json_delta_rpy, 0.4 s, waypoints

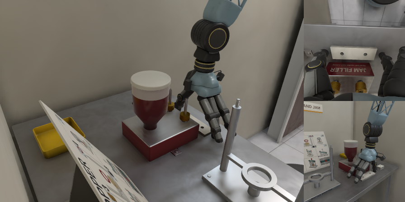R 645 -48 821, 6 4 -100, -41 91 1, 152, tips 0 -91 176, 30 124 157, 0 87 178, -30 125 157. Camera 911 572 1268, -16 -85 -50, -98 18 1

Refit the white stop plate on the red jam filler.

{"arm": {"position": {"x": 0.0, "y": -0.2, "z": -1.5}, "rotation": {"roll": 0.2, "pitch": 0.1, "yaw": 0.5}, "grip": 0.94, "thumb": {"thumb_x": 0.0, "thumb_y": 8.1, "thumb_z": 0.2}, "index": {"index_x": 0.0, "index_y": -0.3, "index_z": 0.3}, "middle": {"middle_x": 0.0, "middle_y": -6.5, "middle_z": 0.0}, "ring": {"ring_x": 0.0, "ring_y": -0.4, "ring_z": 0.2}}}
